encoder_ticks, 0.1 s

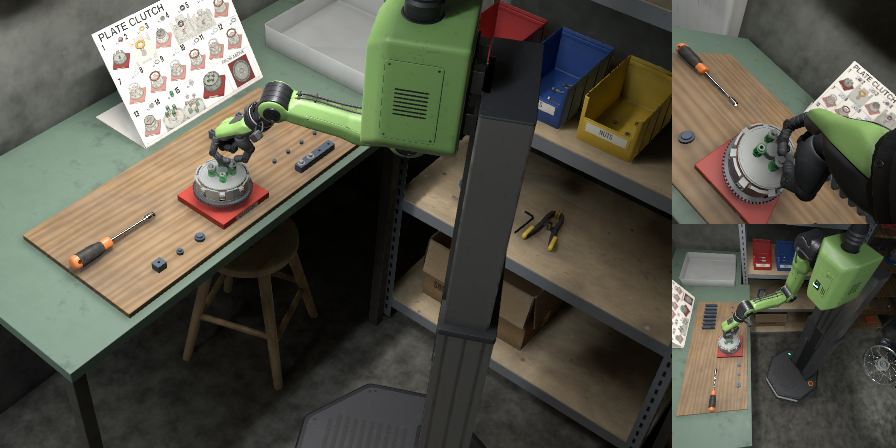R joints -5 11 106 -65 18, 458 -233 969, 0 0 -100, 97 -23 0, 0, tips 11 37 107, 26 53 108, 6 43 71, -10 41 63. Torso joints 931. Base. Camera -66 1304 2317, 13 -71 -69, -98 -21 4
1989,2171,3258,1304,2253,0,11,37,107,26,53,108,6,43,71,-10,41,63,931,0,0,2048

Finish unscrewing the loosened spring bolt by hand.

1988,2171,3257,1305,2253,0,7,35,106,28,56,108,6,43,71,-10,41,63,931,0,0,2048
